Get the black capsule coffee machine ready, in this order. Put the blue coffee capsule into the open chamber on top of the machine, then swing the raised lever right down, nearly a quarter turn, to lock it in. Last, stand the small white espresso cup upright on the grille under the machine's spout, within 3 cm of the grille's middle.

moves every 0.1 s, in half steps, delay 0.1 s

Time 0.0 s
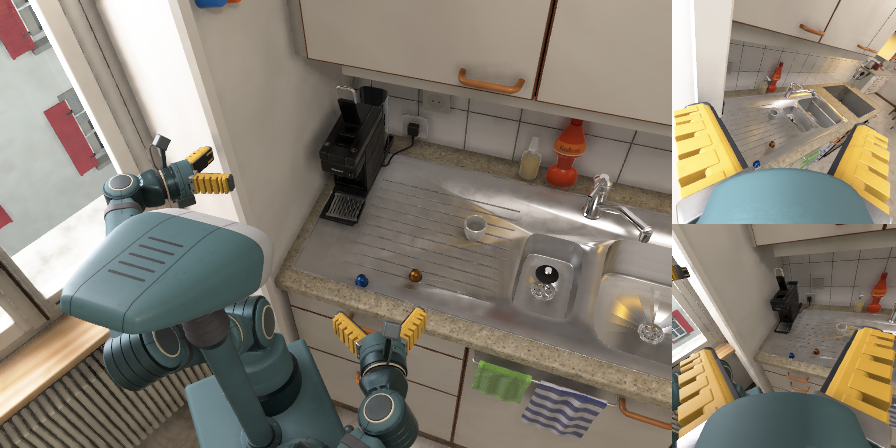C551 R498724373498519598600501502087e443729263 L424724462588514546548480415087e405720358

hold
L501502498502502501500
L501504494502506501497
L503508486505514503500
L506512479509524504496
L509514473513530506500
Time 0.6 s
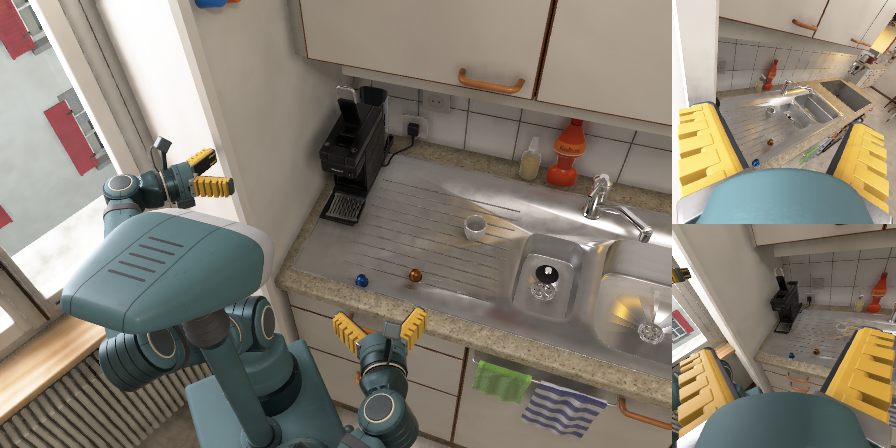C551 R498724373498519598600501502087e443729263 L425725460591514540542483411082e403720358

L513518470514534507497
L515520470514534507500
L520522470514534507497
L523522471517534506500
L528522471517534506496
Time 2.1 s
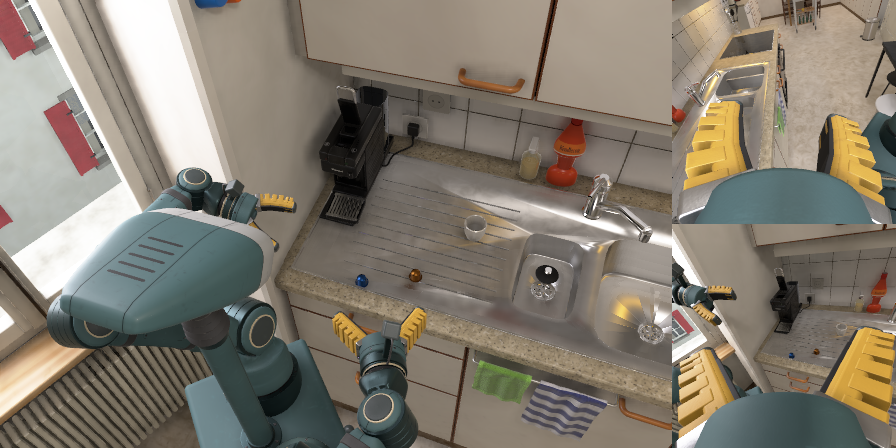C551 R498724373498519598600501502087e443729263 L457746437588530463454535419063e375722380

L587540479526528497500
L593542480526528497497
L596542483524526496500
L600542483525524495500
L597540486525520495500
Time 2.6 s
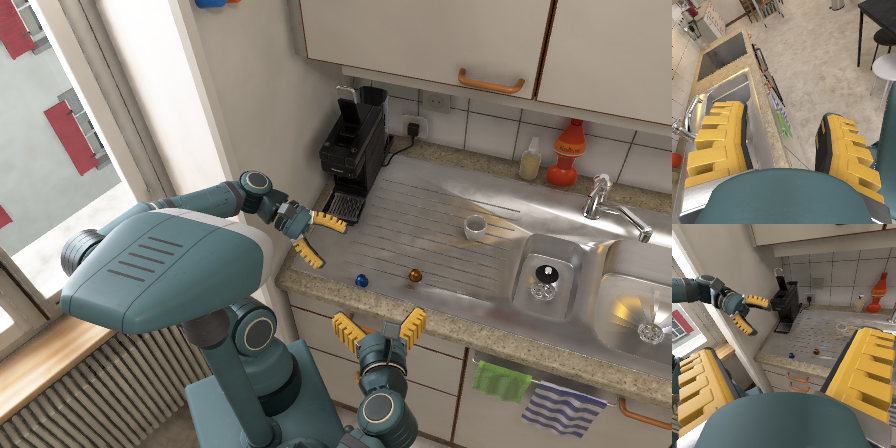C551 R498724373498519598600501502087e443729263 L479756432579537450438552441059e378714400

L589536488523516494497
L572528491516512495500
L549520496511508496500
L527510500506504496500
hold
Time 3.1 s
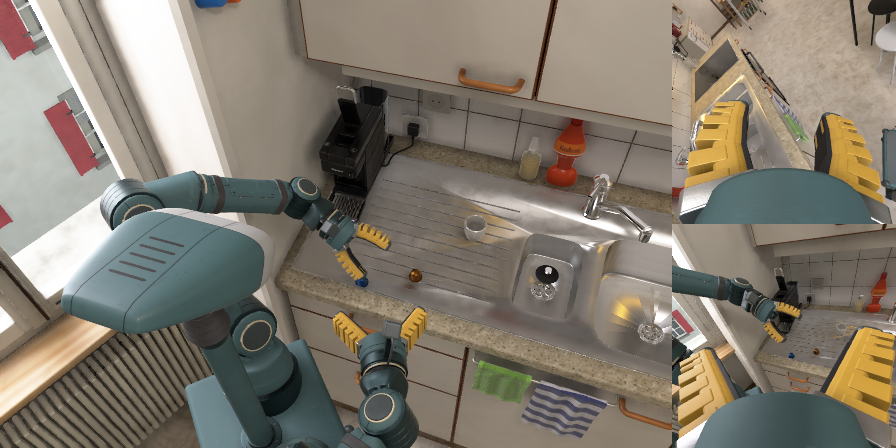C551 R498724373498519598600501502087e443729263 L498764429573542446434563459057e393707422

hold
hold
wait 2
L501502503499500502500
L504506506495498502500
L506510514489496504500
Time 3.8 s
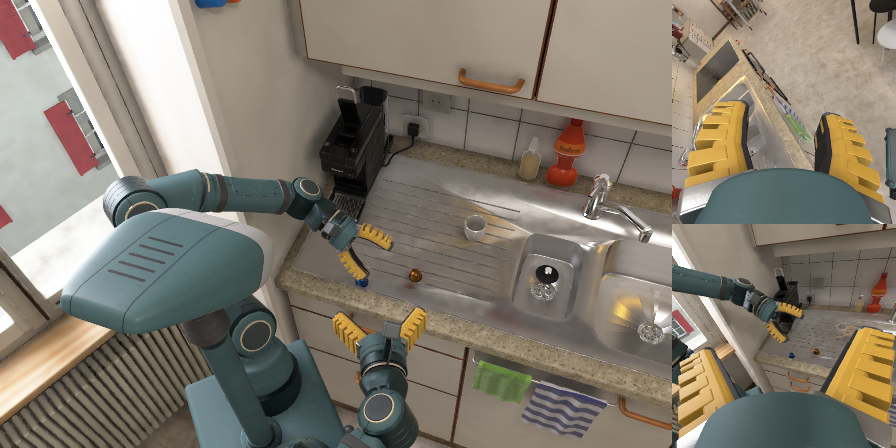C551 R498724373498519598600501502087e443729263 L498764429573542446434563458057e393707423

L511518523485494504500
L514526530481490506500e528498538
L516536535478488509500e534498548
L516542539474486512500e543500553
L518554545472484515500e553500556
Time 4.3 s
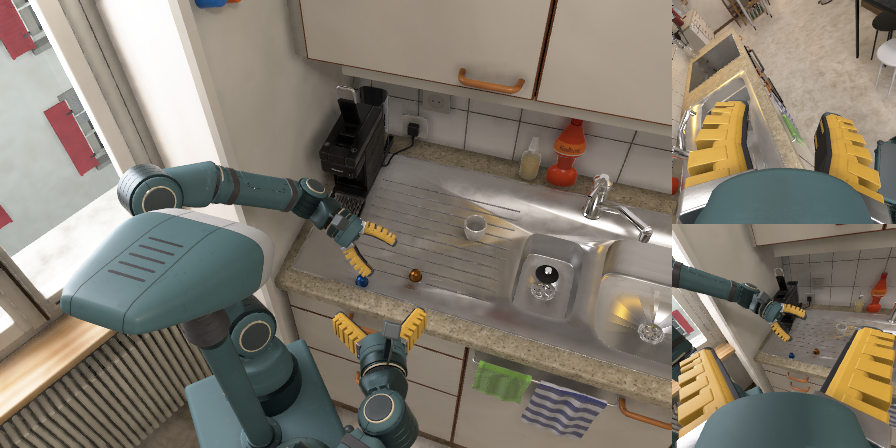C551 R498724373498519598600501502087e443729263 L501771436575537446435550444057e402706433

L519566547471482517500e563504556
L516578548472478520500e569506555
L511588550475476523500
L506596550478476527500
L500602549481474529500e586516543
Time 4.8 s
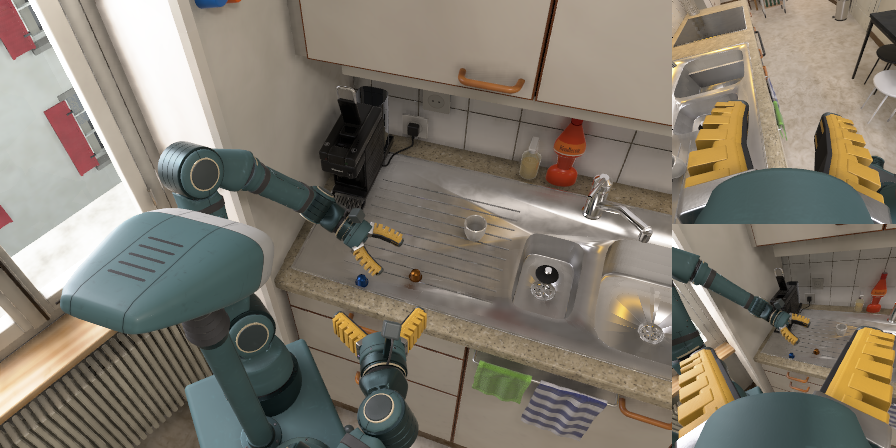C551 R498724373498519598600501502087e443729263 L505791449578538451441522422057e422708448

L491606549484474532500e590518534
L483604547488474532500e593520524
L476602548495474533500e592524517
L469594549499474533500e589524509
L462584548502476532500e584524502
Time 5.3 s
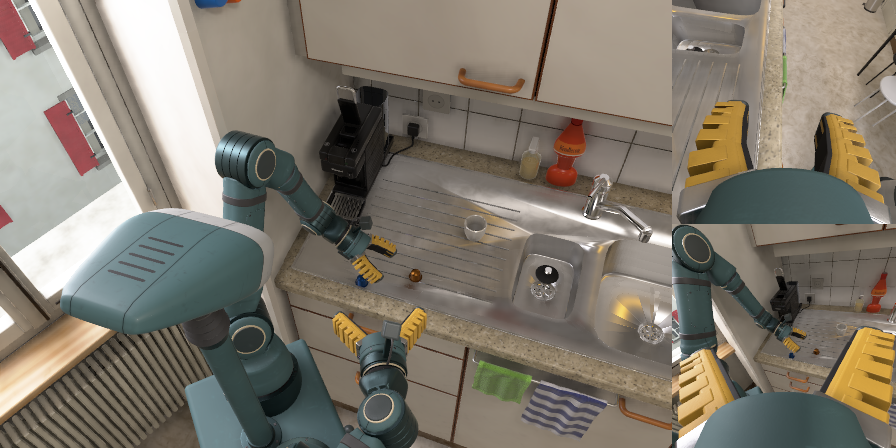C551 R498724373498519598600501502087e443729263 L501818462575555464458498409057e447714455

L460572545505478530500e578524496
L458562544510480530500e572524491
L459548542512484526500e564520488
L462536539512486521500e556520486
L467526535511488519500e547518486
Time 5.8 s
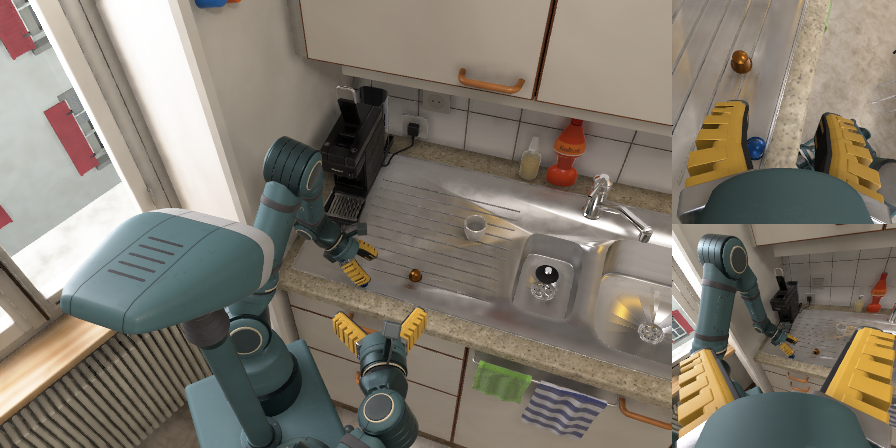C551 R498724373498519598600501502087e443729263 L491834473565573479475495403057e462719454

L475520528510490516500e538514486
L480512521508494511500e529512488
L488508514505496507500e517508493
L495504506e509504496
hold
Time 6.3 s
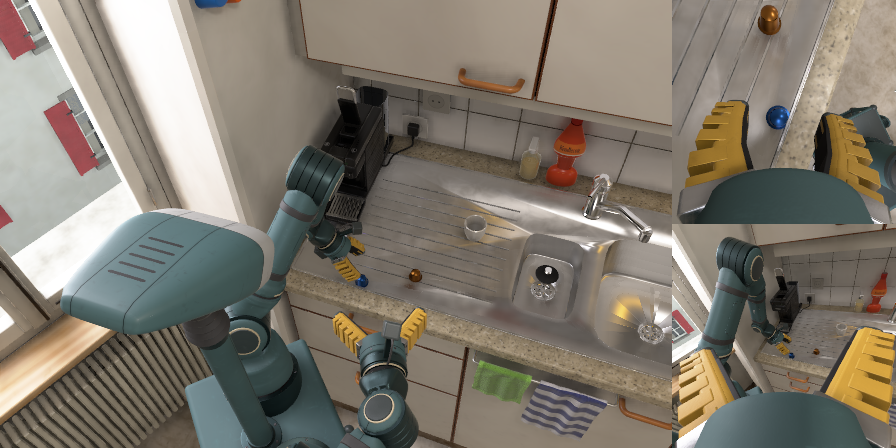C551 R498724373498519598600501502087e443729263 L485839480557582490483500401057e471723451

hold
hold
L503508499500500500497
L508518497500500500493
L514534498
L519546498500500500490
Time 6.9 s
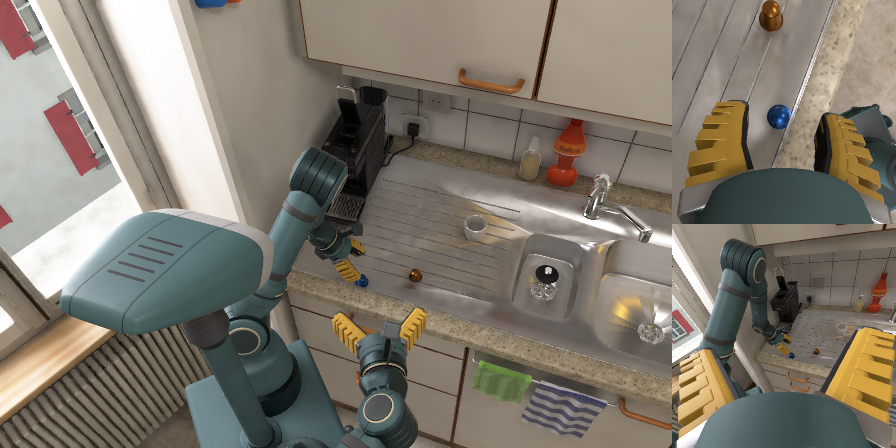C551 R498724372498519598600501502087e443729263 L485841480556582490483500401057e473725451

L514554498
L508550497500500500487
L503540499
L500526500
L500512500
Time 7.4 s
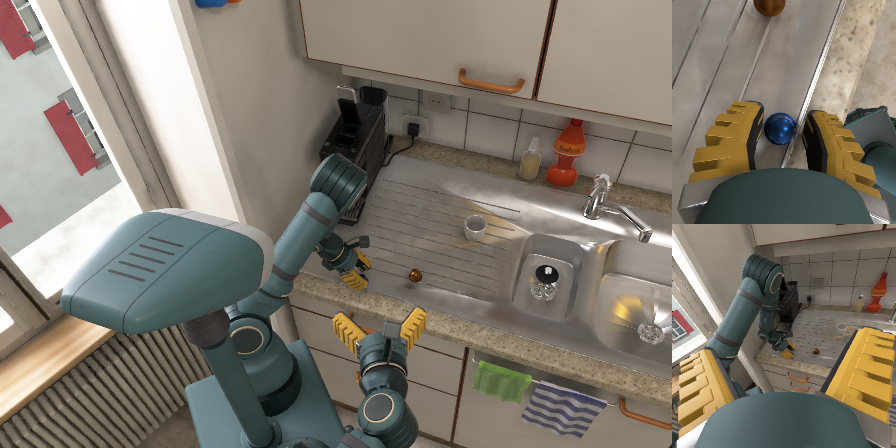C551 R498724373498519598600501502087e443729263 L489853480556582490483500401037e483737457

L500504500
hold
L500500500500500500479
hold
hold
hold
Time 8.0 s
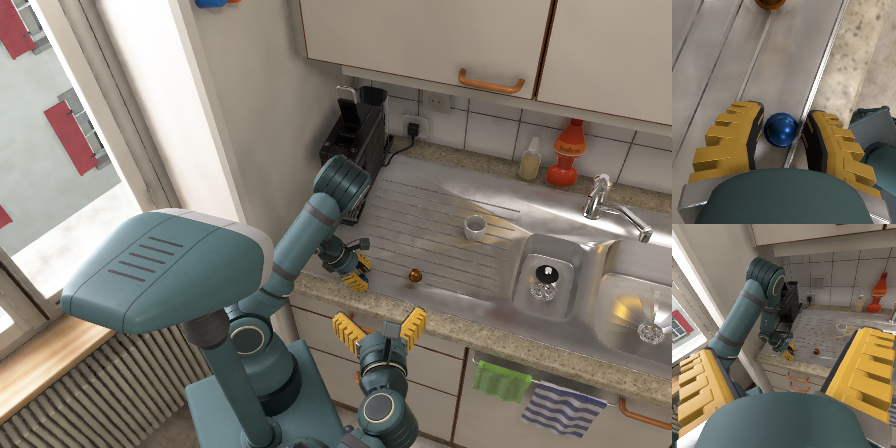C551 R498724373498519598600501502087e443729263 L489855479556582490483500401037e483737458

hold
hold
hold
L500502500500500500495
hold
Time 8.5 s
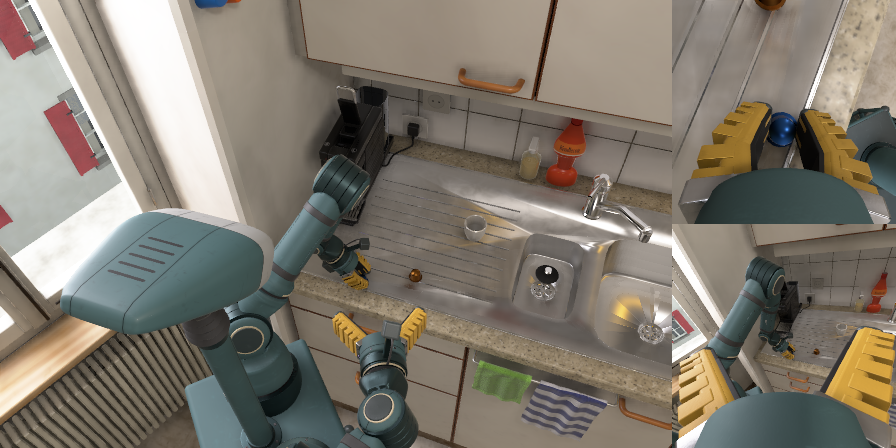C551 R498724372498519598600501502087e443729263 L489854480556582490483500401023e483737458

hold
L500488500500496500500e499490488
L499470502500492500500
L497442510501484503500
L495418520501478503500
L490408538501472503500e427416454
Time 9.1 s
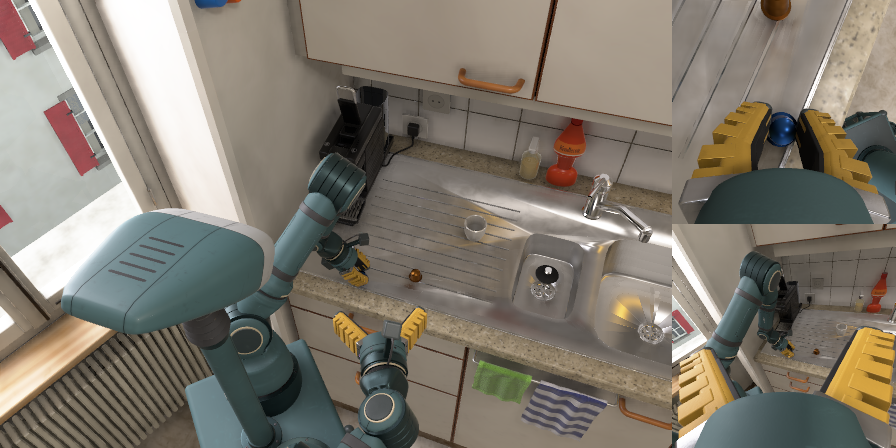C551 R498724373498519598600501502087e443729263 L488846481556583495491500400023e475726451

L487408554500470504500e423428457
L484412568500470504500e428442464
L480416575501468503500e439456470
L479422577501466503500e461470471
L482428576502466501500e481482470
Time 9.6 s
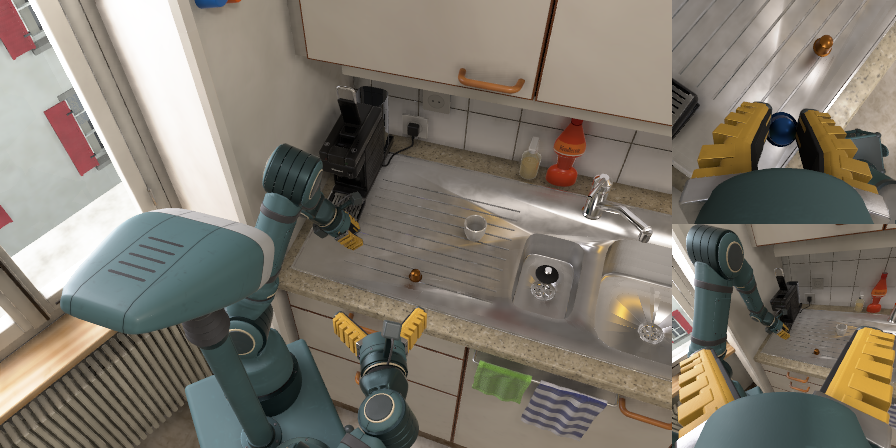C551 R498724373498519598600501502087e443729263 L484822497553584511519500402023e459712442

L485432575503464499500e496490473
L486440569504462497500
L487448563504460497500
L487452561504460496500
L489458557504462496500
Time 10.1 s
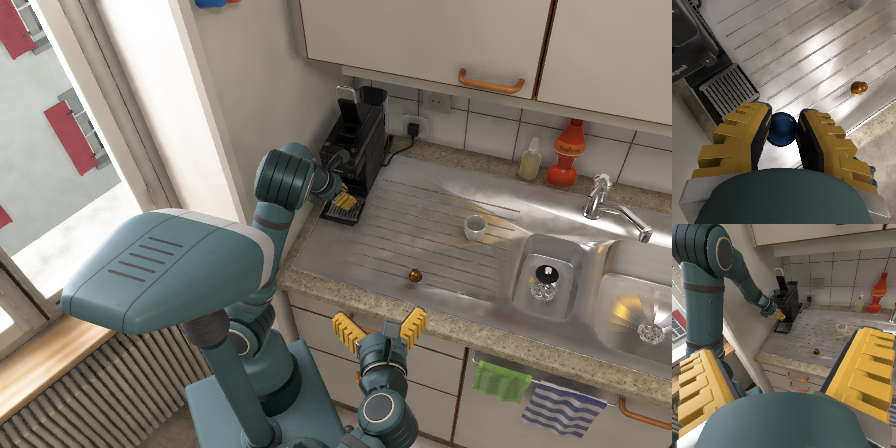C551 R498724373498519598600501502087e443729263 L479806515547583530551502414023e460711436

L488460555504462496500
L488464550506462496500
L489464548507462495500
L492468547505462494500
L490470547505462494500
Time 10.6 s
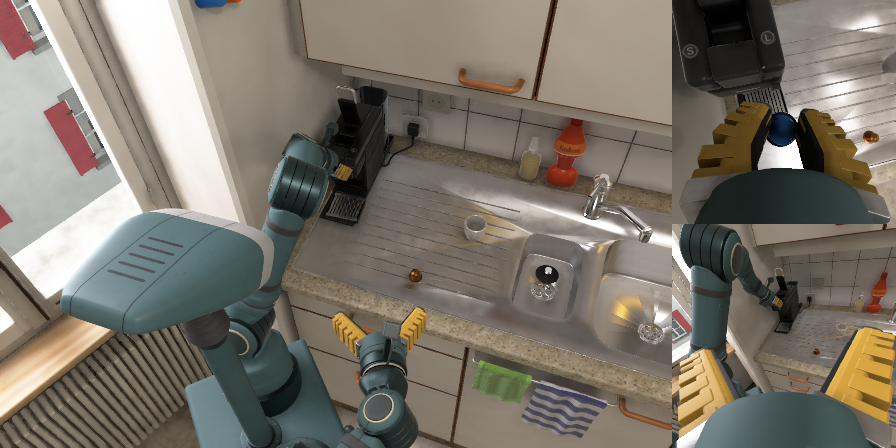C551 R498724372498519598600501502087e443729263 L476795529537579548577502437023e467713434

L491472545505464494500
L492476538505468494500
L495484529504478496500
L497488519504486497500
hold
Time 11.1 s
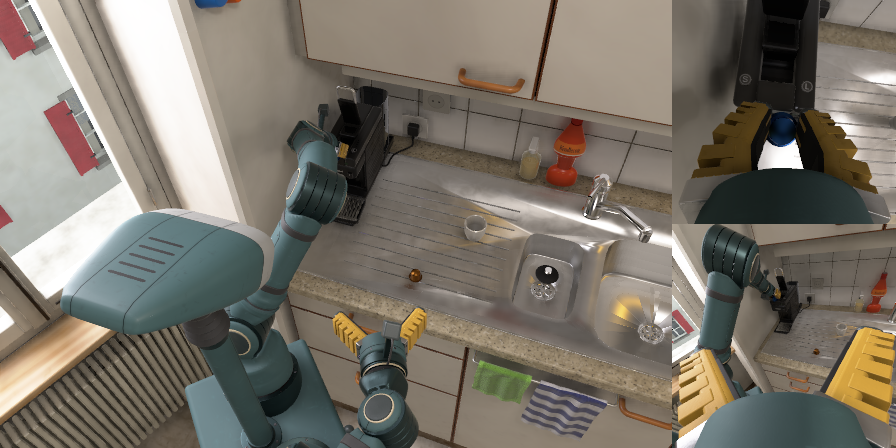C551 R498724373498519598600501502087e443729263 L475789539526576560592500460023e474717434

L499498502500498500500
hold
hold
L504500511
L508502524500502500500
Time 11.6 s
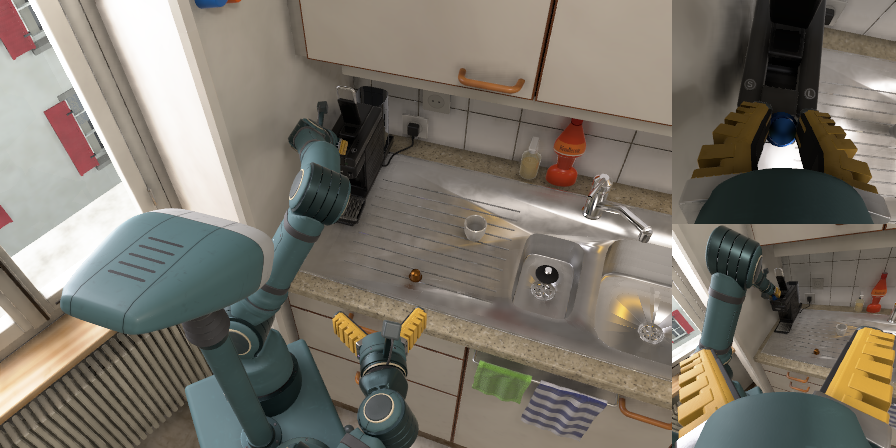C551 R498724372498519598600501502087e443729263 L475789540525575561592500462023e474718434

L517504547
L521504564500504500500e518532554
L524510572500506500500
L521518564
L514526543500502500500
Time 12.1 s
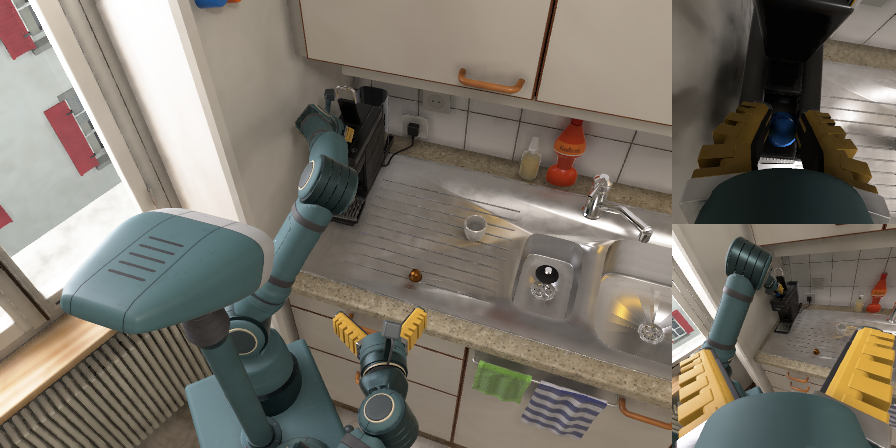C551 R498724373498519598600501502087e443729263 L480791556527576559591500459023e478726448

L508532520
L503530504
L500524500500500500513
L498512499
L500504500
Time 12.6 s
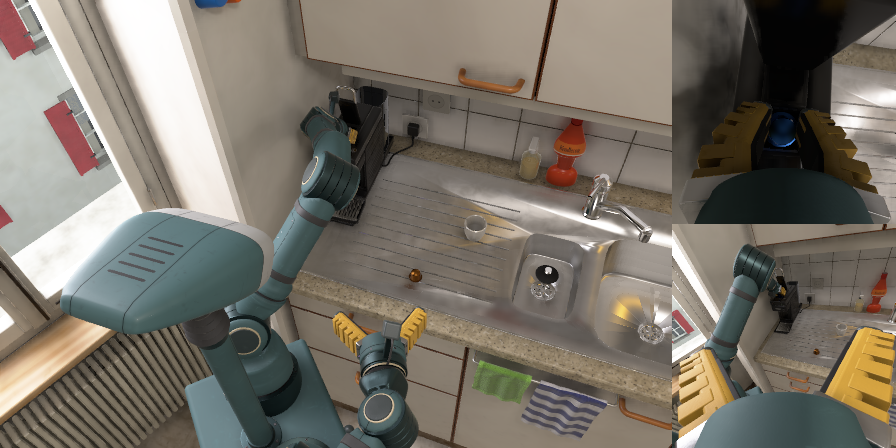C551 R498724373498519598600501502087e443729263 L480798558527576559591500458029e478729452

hold
hold
hold
L498494499505500498497
L497484496509500496493
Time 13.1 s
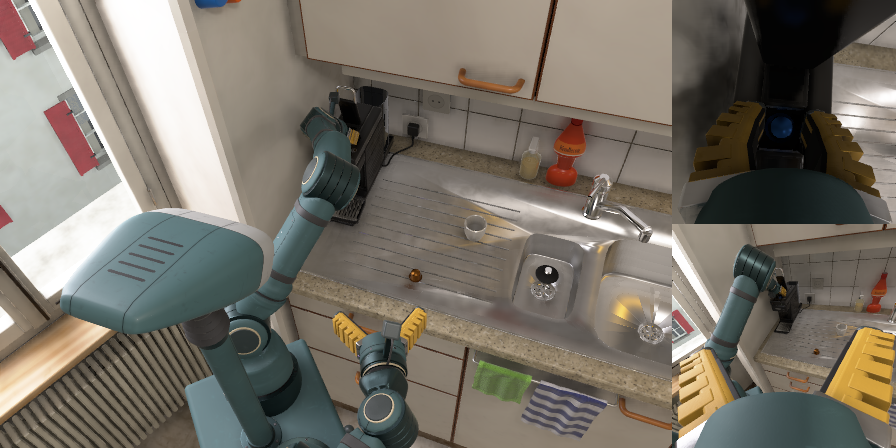C551 R498724373498519598600501502087e443729263 L481798558528575560591500458035e478728452

L497466492517500493500e478470478
L496452489523498489488e471462470
L496442489529498488500e468460466
L495440493531498487493e486472466
L497438496534498486500e512490463
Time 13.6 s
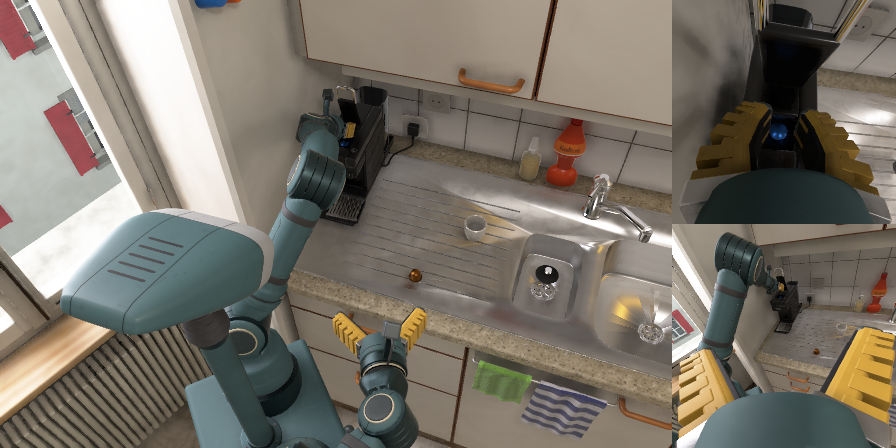C551 R498724373498519598600501502087e443729263 L480785556533557575591500459019e471719444

L500438500534498486492e532508467
L502438501534498486500e541518471
L501436503534498486495e544524475
L501436503534498486500e543526481
L504438506534500486491e539526488
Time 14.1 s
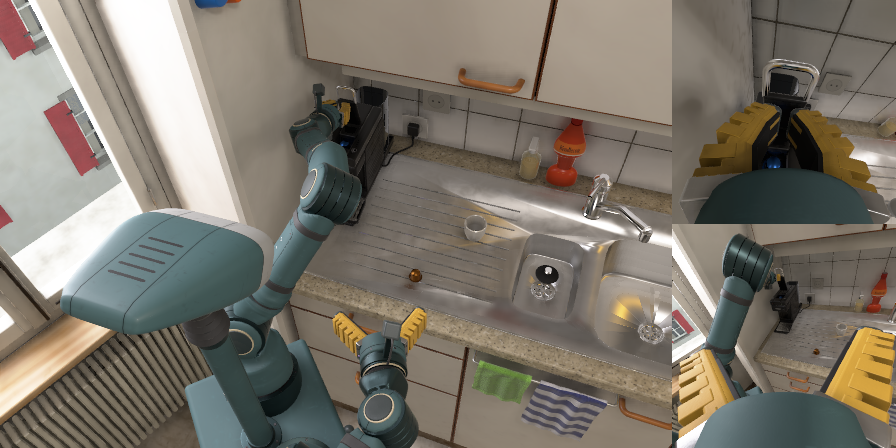C551 R498724373498519598600501502087e443729263 L479768556537528589592500461009e481723437

L508438515534500486500
L511444528531498487500
L520464546521498490500
L525484562509500496500
L524496555
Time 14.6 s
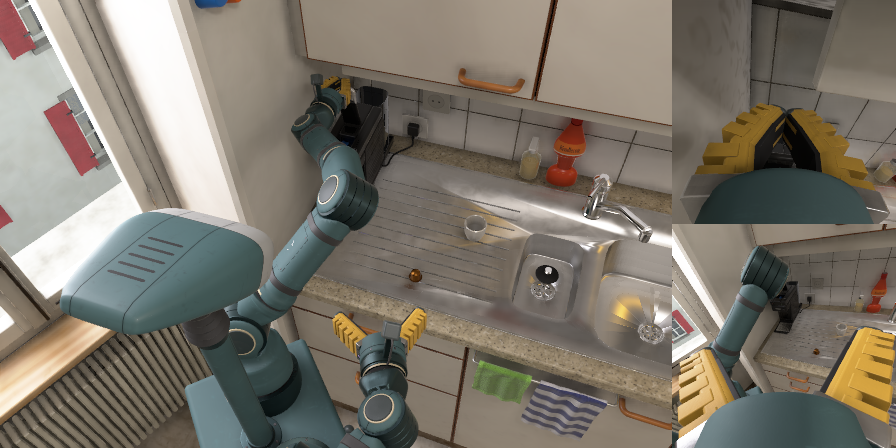C551 R498724372498519598600501502087e443729263 L483757565538504592593500462000e486730442

L513500536
L508500515
hold
hold
hold
L497510496502500501500
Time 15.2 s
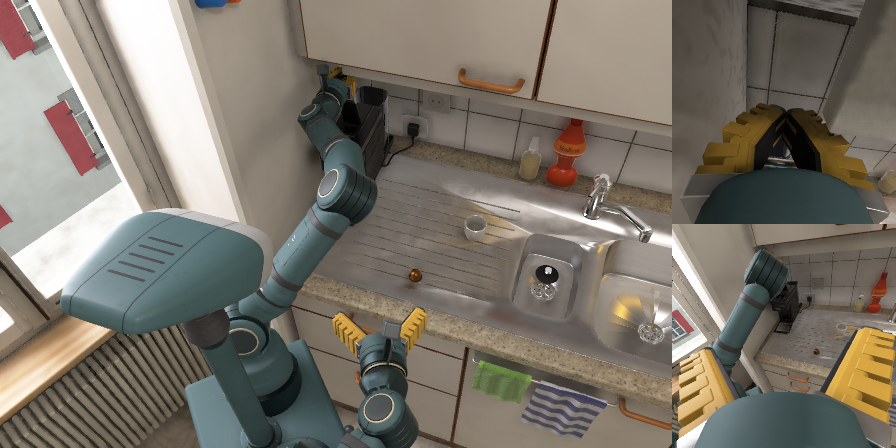C551 R498724373498519598600501502087e443729263 L485757570538504592593500462000e486732446

L494520486
L483530462497500501500e513504478
L475532438495500502500
L471548425484500505500
L471564428476500508500
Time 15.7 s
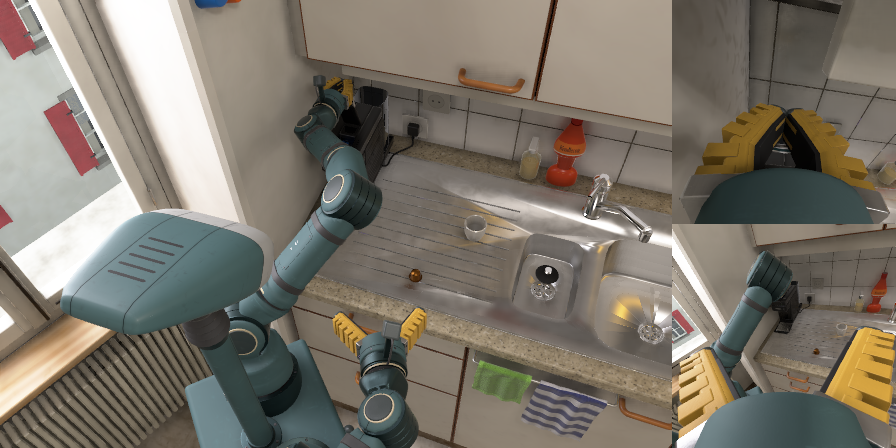C551 R498724372498519598600501502087e443729263 L481762560538506592593500462000e488730438

L474578436472500511500
L478584446474500512500e496488482
L483584458474500512500e500496496
L488576471478500509500e500502504
L491564482483500507500e502506510
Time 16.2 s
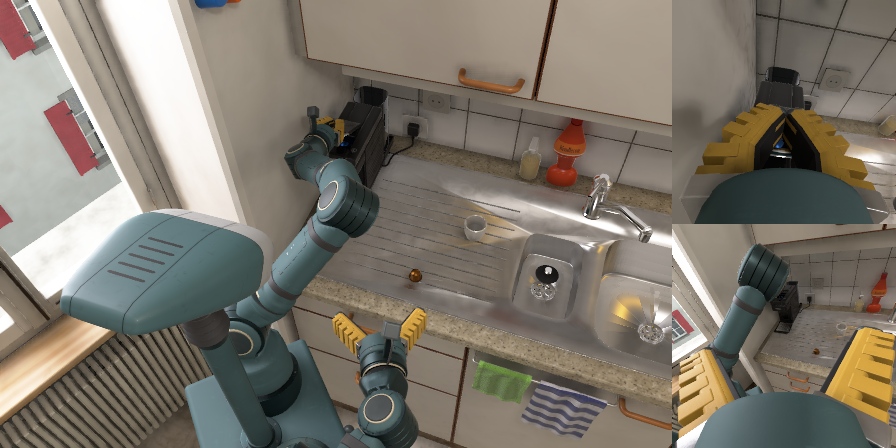C551 R498724372498519598600501502087e443729263 L476780546536528589593500462000e486727434

L495552488489500504500e504510513
L496540494495500502500e509514513
L498534495e512516513
L499528497e514518512
L499528497e514518512
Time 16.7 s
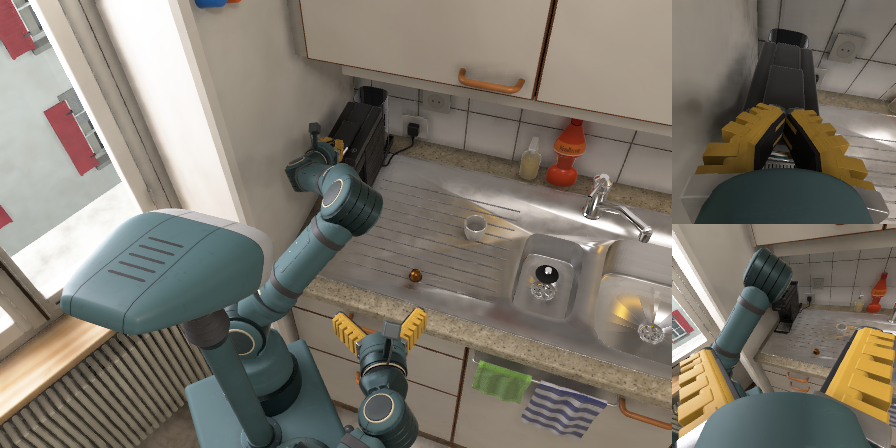C551 R498724373498519598600501502087e443729263 L474794543535537586593500462000e489731437

L500530500497500501500e512518513
L500536500
L500536500
hold
hold
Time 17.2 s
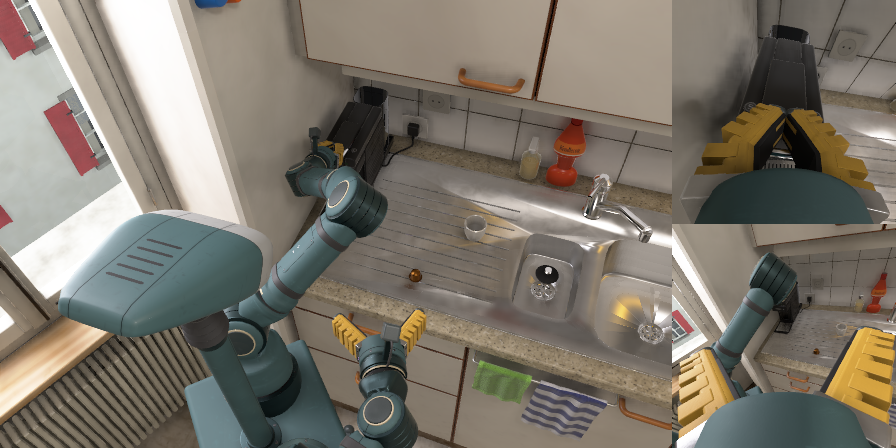C551 R498724372498519598600501502087e443729263 L474795543535536587593500462000e490733439

L500514500
L499500497497500501510
L492476480497504501500
L490460457497508501500
L505472433496512503500
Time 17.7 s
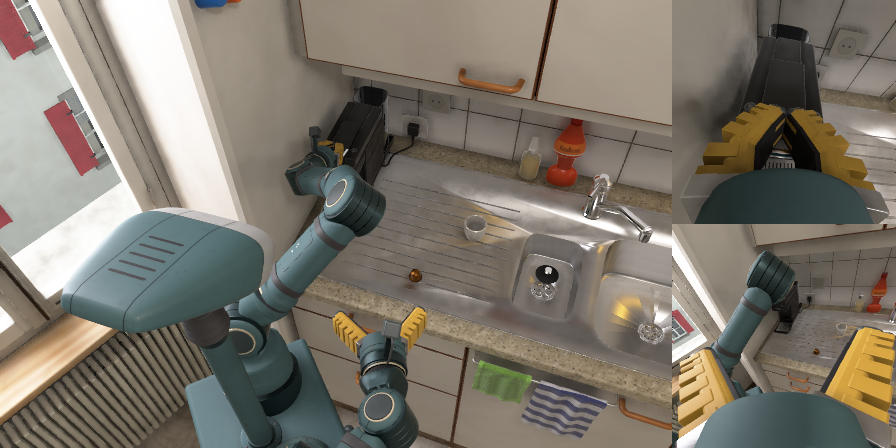C551 R498724373498519598600501502087e443729263 L473793541536537585592500461015e487727434

L530506421496516503507e503486441
L557532426496516503500e523508445
L573544436496516503507e532520449
L579546441496516503500e533526456
L579550446496518503508e532530462
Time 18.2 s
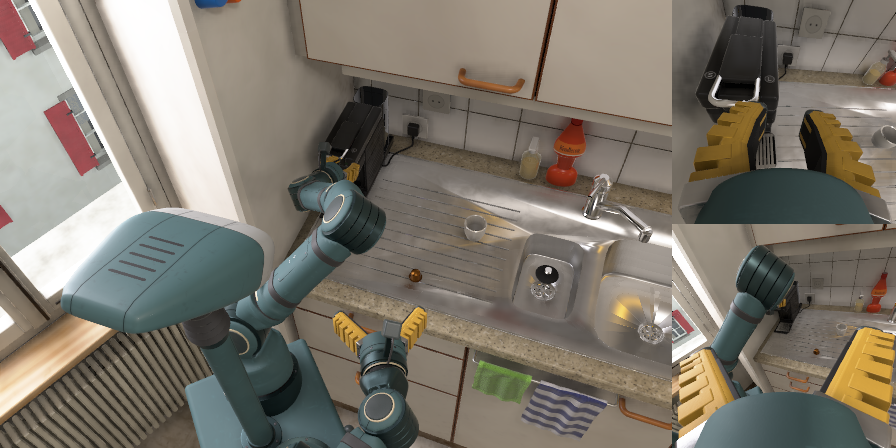C551 R498724373498519598600501502087e443729263 L485797522547541578586501448035e491729420

L582552456496520503500e533534474
L583558463496520503507
L587560470497522501500
L587560474497524501507
L585562478497524501500
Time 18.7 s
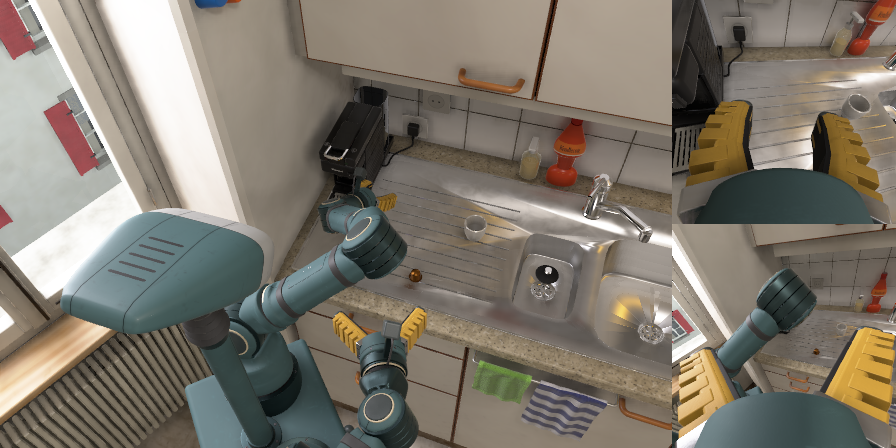C551 R498724372498519598600501502087e443729263 L507812511559544568575501434059e500739416

L586562480497524501508e534552504
L587562483497524501500e533556505
L585562487499524502507e530554513
L586562489499526502500e526552515
L585562491497526501507e523554521
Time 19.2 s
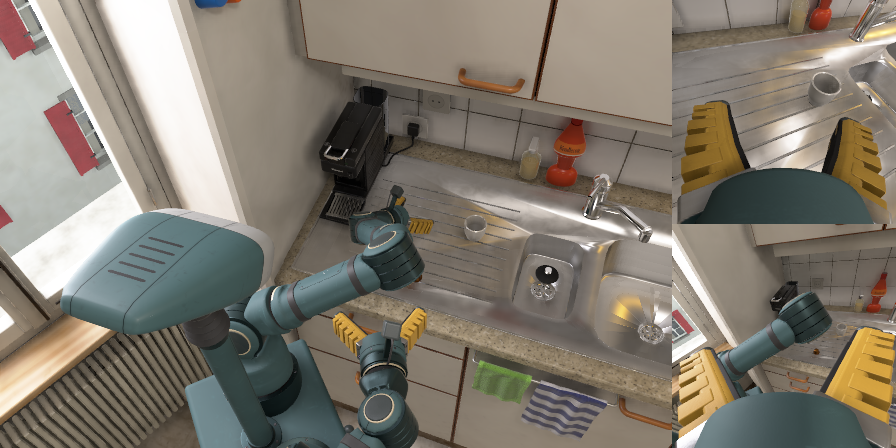C551 R498724372498519598600501502087e443729263 L530828507572546552559501419078e508753418

L580560493497524501500e521554521
L570550495500520500500e516546517
L549536496500514500500e510536516
L530522497500510500500e506522510
L516510499
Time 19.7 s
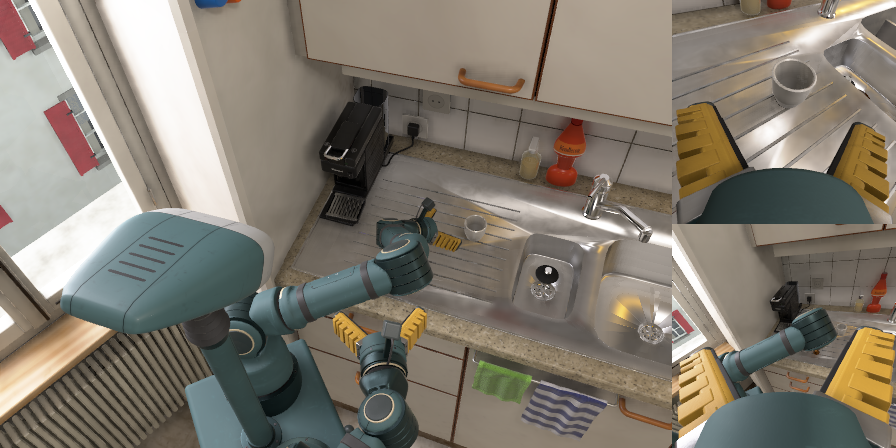C551 R498724373498519598600501502087e443729263 L547841505579547539544500410085e512763422

hold
hold
hold
hold
L505504503
L515510505
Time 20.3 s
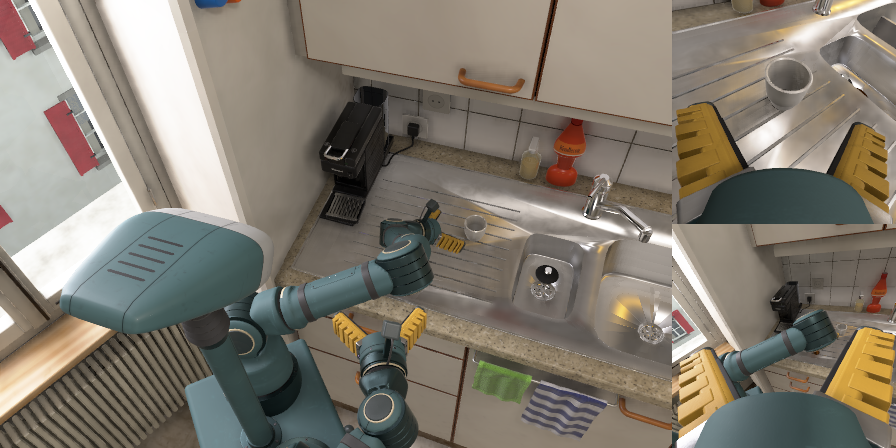C551 R498724373498519598600501502087e443729263 L549842505580547537542500409085e512765423

L530522511
L541528516
L548530520e506534514
L552526522e505536516
L549520522e504532520
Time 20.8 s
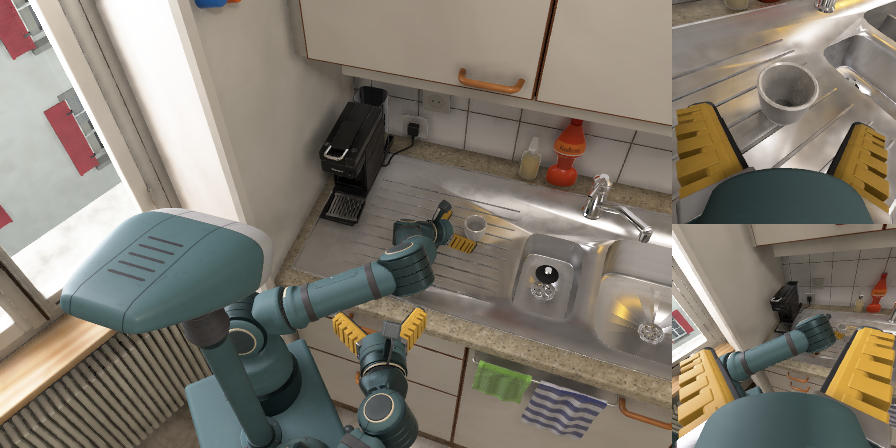C551 R498724373498519598600501502087e443729263 L561849510580547537542500409085e514772427

L544516520500500500489e501524521
L534510517e500518518
L524506510e500512509
L511502505e500506504
Le500502500
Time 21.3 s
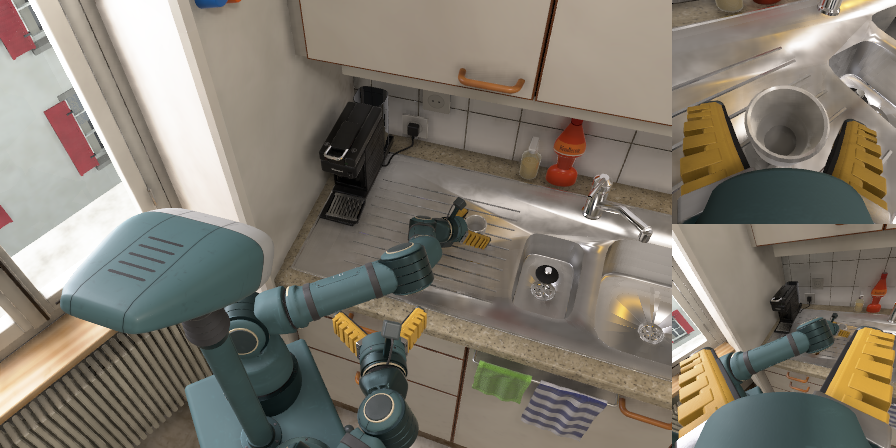C551 R498724373498519598600501502087e443729263 L569851513580547537542500409075e514777431

hold
L500498500500500500465
hold
hold
hold
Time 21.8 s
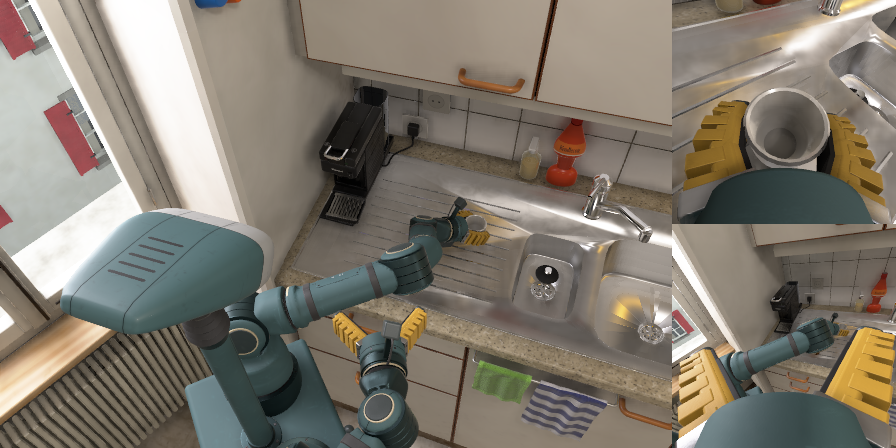C551 R498724373498519598600501502087e443729263 L569851514580547537542500409055e514777431

hold
hold
L495488497500498500500
L487474494500494500500
L471452490500490500500
L452436489500488500500e491438464
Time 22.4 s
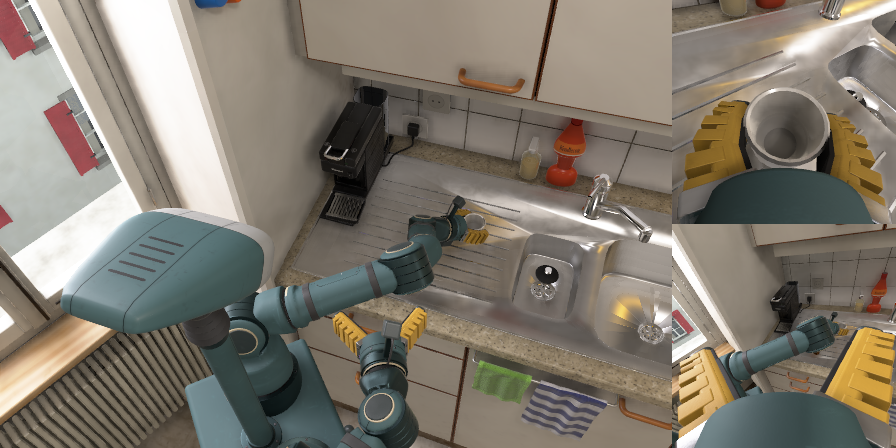C551 R498724373498519598600501502087e443729263 L566846512579547540545500411055e513771428

L428438493499484502500e488440465
L408450496500482500500e486442470
L395462499500482500500e487452478
L390472501500482500500e487460485
L390478501500482500500e488470492
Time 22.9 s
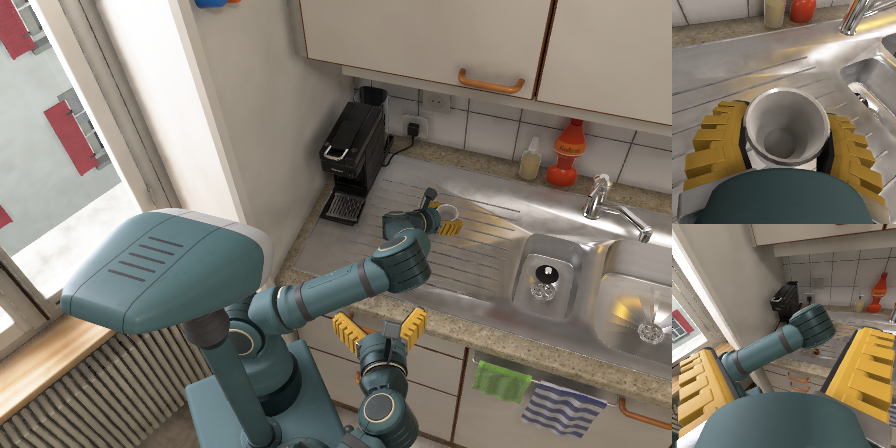C551 R498724373498519598600501502087e443729263 L542834511571547552559500419055e510757421

L391484503500480500500e491476496
L389488507500476500500e492480498
L388492509500472500500e496490500
L399498510500470500500e513528482
L410504511500472500500e539592453
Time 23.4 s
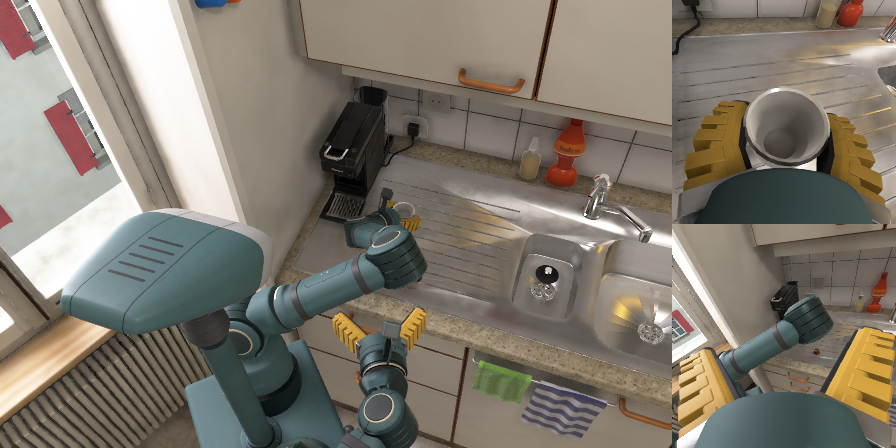C551 R498724373498519598600501502087e443729263 L514831512559547566575500434055e509755419

L417506510500472500500e549648433
L424504509502472501500e537666436
L426506510502472501500e519658458
L420508512500470500500e505640476
L412512514501466498500e495620493
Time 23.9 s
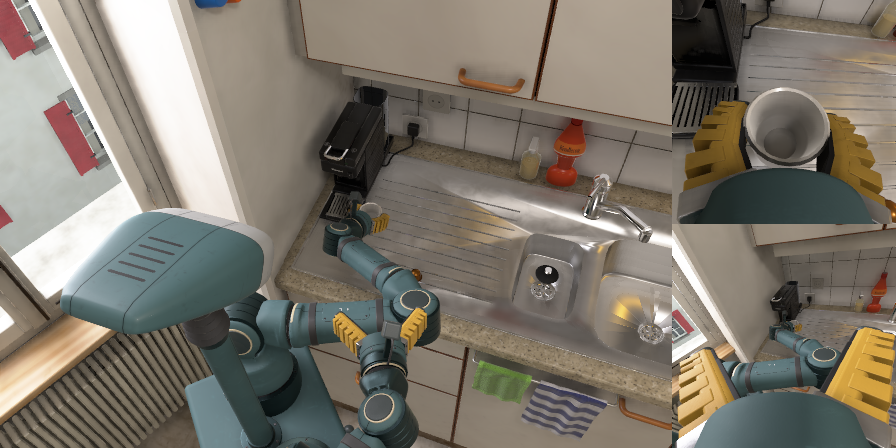C551 R498723373498519598600501502087e443729263 L492833515540548579589500455055e517794407

L410516515502464501500e491594504
L415512513502466501500e492560512
L430512510500472500500e495532515
L453508508500480500500e499512511
L475506505500488500500e499506506
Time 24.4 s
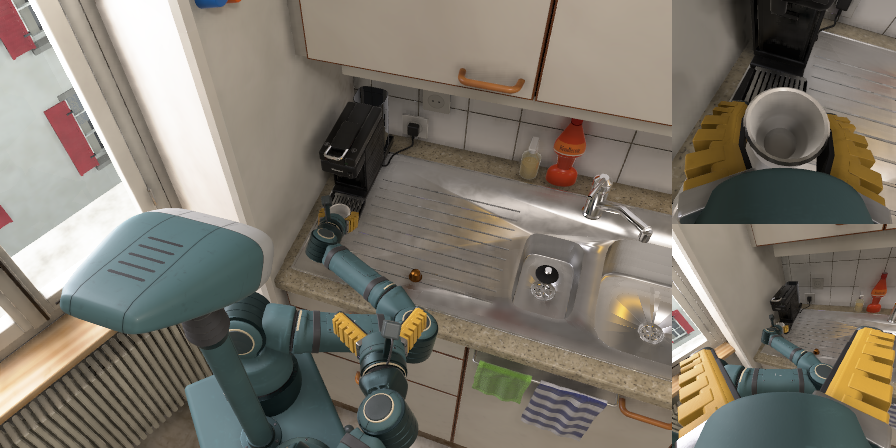C551 R498724373498519598600501502087e443729263 L473836518518547587598500480055e515808409

hold
hold
hold
L502502510
L504504522
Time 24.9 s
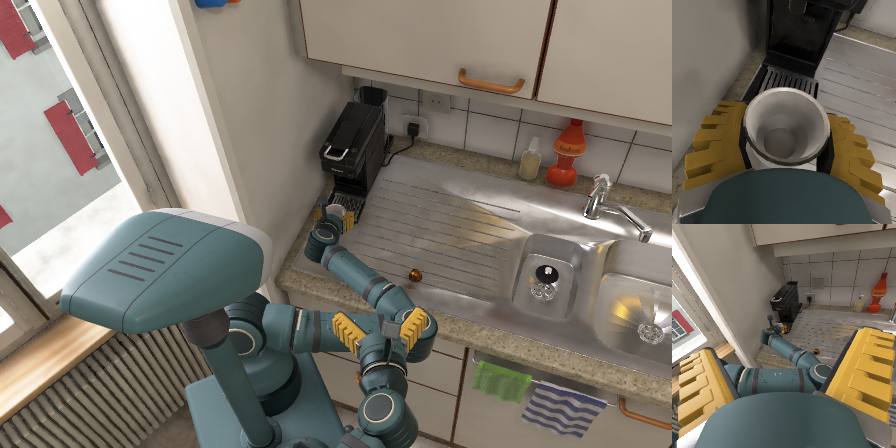C551 R498724373498519598600501502087e443729263 L472836519516547587598500482055e515809409

L509508545
L512510562e502476559
L514512574
L515512577
L514516574
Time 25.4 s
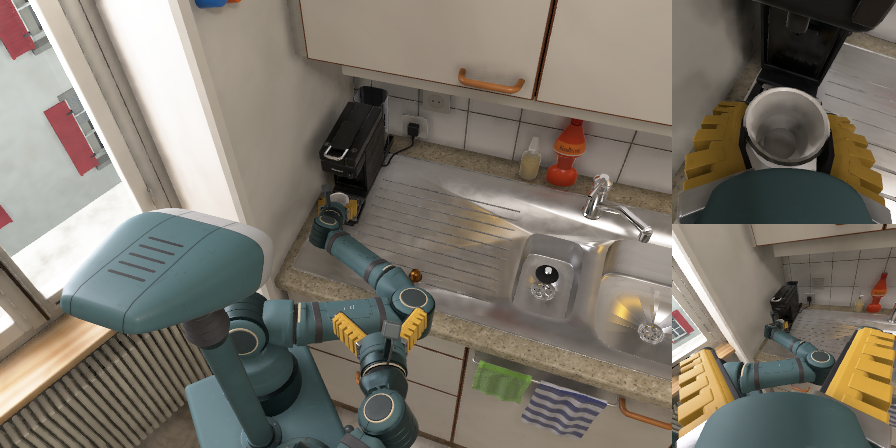C551 R498724373498519598600501502087e443729263 L475839536516547587598500482055e515806424

L512520562e489512548
L506522541e489524530
L504520520e491528513
L502512505e496516503
hold
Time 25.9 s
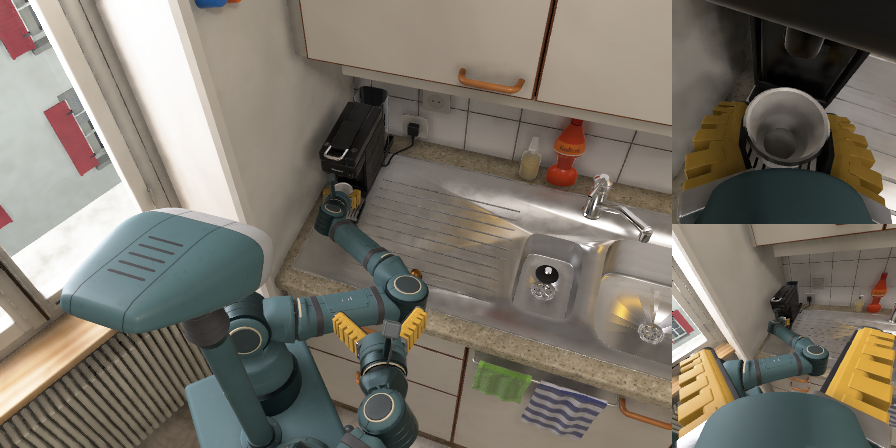C551 R498724373498519598600501502087e443729263 L477844545516547587598500482055e513810432

hold
hold
L500500500500500500518
hold
hold
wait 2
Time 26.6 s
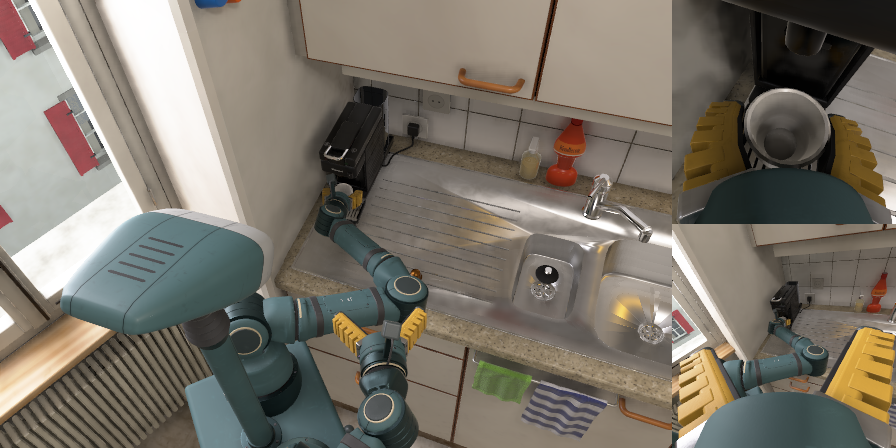C551 R498724373498519598600501502087e443729263 L477844545516547587598500482078e513810432

hold
L500500496
L498498486e500510487
L494494468e502518470
L489490445e502526452
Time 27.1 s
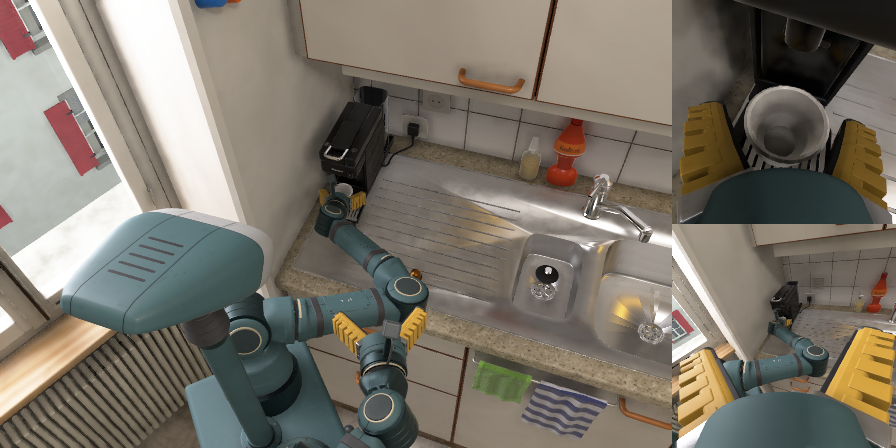C551 R498724373498519598600501502087e443729263 L477844544516547587598500482079e513811430

L489480428500500500503e506512438
L489468419e513476435
L491462419e513456437
L496460428e511456438
L496466445e505472451
